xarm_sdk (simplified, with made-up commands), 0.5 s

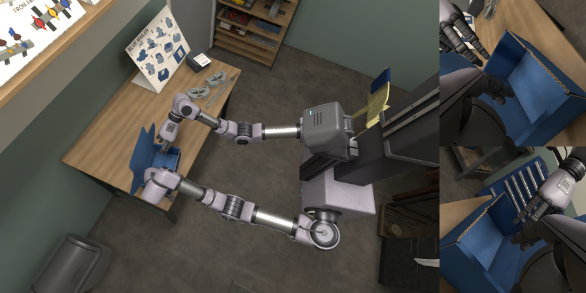R 720 -90 953, 41 9 -91, -5 100 8, 96, tips 15 -12 123, 26 105 125, 5 107 125, -11 40 66, -27 37 60. L 722 118 938, 37 15 -92, -5 99 14, 96, tips 15 12 123, 26 -106 124, 5 -106 126, -11 -40 66, -27 -37 59. Base. Camera 475 345 1940, -2 -43 -90, -98 -17 10
right.set_servo_cartesian([719.7, -90.4, 953.1, 175.0, 24.1, -179.3])
right.set_gripper_position(850)
right.move_thumb(14.7, -12.3, 122.9)
right.move_index(25.9, 105.2, 124.5)
right.move_middle(5.0, 106.6, 125.4)
right.move_ring(-11.3, 40.2, 66.1)
right.move_little(-26.9, 37.1, 59.9)
left.set_servo_cartesian([722.0, 117.9, 937.9, 171.3, 22.1, 179.9])
left.set_gripper_position(850)
left.move_thumb(14.8, 12.1, 123.0)
left.move_index(26.0, -105.9, 124.2)
left.move_middle(5.0, -106.0, 125.7)
left.move_ring(-11.3, -40.2, 65.9)
left.move_little(-27.0, -37.3, 59.3)
base.move(0.0, 0.0, 0.0)

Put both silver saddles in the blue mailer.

right.set_servo_cartesian([698.2, -91.6, 980.2, 179.4, 17.9, -179.4])
right.set_gripper_position(658)
right.move_thumb(14.8, 5.1, 124.7)
right.move_index(24.5, 91.7, 125.3)
right.move_middle(5.0, 92.6, 125.4)
right.move_ring(-11.2, 40.2, 65.9)
right.move_little(-26.9, 37.2, 59.6)
left.set_servo_cartesian([691.3, 92.6, 964.1, 172.9, 20.4, 175.6])
left.set_gripper_position(645)
left.move_thumb(14.9, -6.0, 124.1)
left.move_index(24.4, -89.8, 125.4)
left.move_middle(5.0, -92.6, 124.9)
left.move_ring(-11.2, -40.2, 65.7)
left.move_little(-26.9, -37.3, 59.2)
base.move(0.0, 0.1, 0.0)
